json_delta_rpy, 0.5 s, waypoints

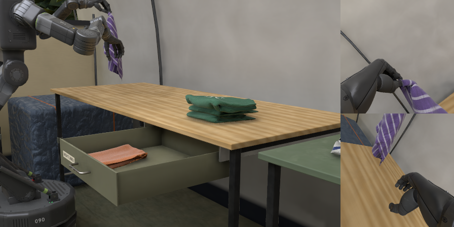R 478 -144 989, 15 9 -99, 85 50 17, 50, tips 15 14 124, 21 79 125, 4 80 125, -13 80 121, -28 82 109. L 590 139 1257, 73 -15 -67, -65 14 -74, 0, tips 15 -40 125, 22 -52 126, 4 -45 124, -13 -47 122, -28 -49 109. Base. Camera -432 -2130 1062, 53 83 -18, 84 -54 0

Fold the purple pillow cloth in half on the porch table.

{"right": {"position": {"x": -0.1, "y": -0.1, "z": 0.0}, "thumb": {"thumb_x": 0.1, "thumb_y": 0.0, "thumb_z": 0.0}, "index": {"index_x": 0.0, "index_y": 0.2, "index_z": 0.0}, "middle": {"middle_x": 0.1, "middle_y": -0.6, "middle_z": -0.1}, "ring": {"ring_x": 0.0, "ring_y": 0.2, "ring_z": 0.0}, "little": {"little_x": 0.1, "little_y": 0.2, "little_z": 0.0}}, "left": {"position": {"x": -0.1, "y": -0.1, "z": 0.1}, "thumb": {"thumb_x": 6.6, "thumb_y": -42.8, "thumb_z": -26.8}, "index": {"index_x": -4.2, "index_y": 27.7, "index_z": -14.2}, "middle": {"middle_x": 1.8, "middle_y": 10.2, "middle_z": -6.5}, "ring": {"ring_x": 0.0, "ring_y": -0.3, "ring_z": 0.0}, "little": {"little_x": 0.0, "little_y": -0.2, "little_z": 0.0}}, "base": {"forward": 0.0, "left": -0.1, "turn_left": 0.0}}
